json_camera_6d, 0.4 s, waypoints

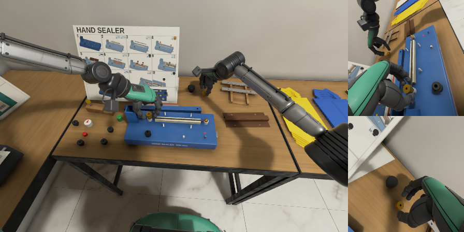R 143 -120 669, 1 61 79, -19 -78 60, 33, tips 15 23 124, 24 71 125, 6 71 125, -10 40 66, -21 39 59. L -90 -6 535, 1 62 79, -94 29 -21, 26, tips 16 -26 124, 23 -67 125, 6 -67 125, -10 -40 63, -22 -39 57. Base. Head 4 43. Camera 495, -1 -62 -79
{"right": {"position": [0.143, -0.120, 0.669], "rotation": [-0.982, 0.156, -0.109, -0.190, -0.777, 0.601], "gripper": 0.033, "thumb": [0.015, 0.023, 0.124], "index": [0.024, 0.071, 0.125], "middle": [0.006, 0.071, 0.125], "ring": [-0.010, 0.040, 0.066], "little": [-0.021, 0.039, 0.059]}, "left": {"position": [-0.090, -0.006, 0.535], "rotation": [0.354, 0.733, -0.580, -0.935, 0.287, -0.208], "gripper": 0.026, "thumb": [0.016, -0.026, 0.124], "index": [0.023, -0.067, 0.125], "middle": [0.006, -0.067, 0.125], "ring": [-0.010, -0.040, 0.063], "little": [-0.022, -0.039, 0.057]}, "base": [0.000, 0.000, 0.000], "head": [0.077, 0.746]}

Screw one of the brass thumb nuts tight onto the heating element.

{"right": {"position": [0.143, -0.120, 0.669], "rotation": [-0.982, 0.156, -0.109, -0.190, -0.777, 0.601], "gripper": 0.033, "thumb": [0.015, 0.023, 0.125], "index": [0.024, 0.071, 0.125], "middle": [0.006, 0.071, 0.125], "ring": [-0.010, 0.041, 0.065], "little": [-0.021, 0.039, 0.059]}, "left": {"position": [-0.091, -0.007, 0.536], "rotation": [0.564, 0.647, -0.513, -0.826, 0.454, -0.335], "gripper": 0.026, "thumb": [0.016, -0.026, 0.124], "index": [0.023, -0.067, 0.125], "middle": [0.006, -0.067, 0.125], "ring": [-0.010, -0.040, 0.065], "little": [-0.021, -0.039, 0.058]}, "base": [0.000, 0.000, 0.000], "head": [0.077, 0.745]}
